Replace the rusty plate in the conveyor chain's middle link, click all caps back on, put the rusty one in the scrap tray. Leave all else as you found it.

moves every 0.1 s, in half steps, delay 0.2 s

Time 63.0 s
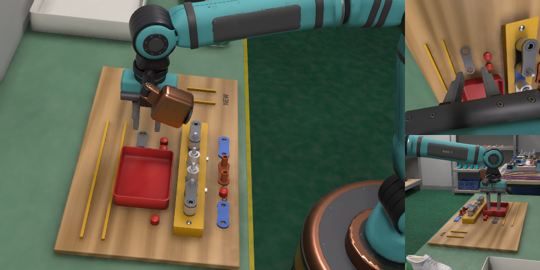C539 R492729531500600500600500497034

hold
hold
hold
hold
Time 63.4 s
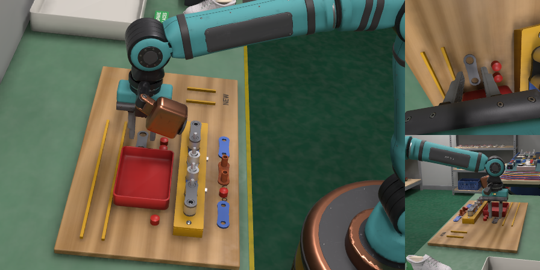C539 R491736533500600500600500497034

hold
hold
R501498497
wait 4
R503510501
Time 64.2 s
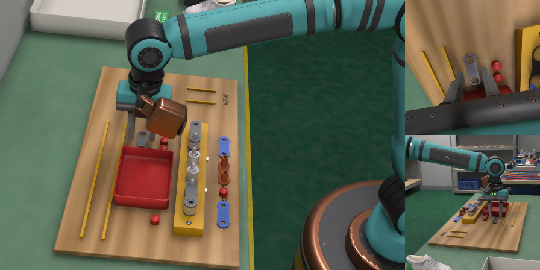C539 R491736533500600500600500497034

R503520501
R503522501
hold
hold
hold
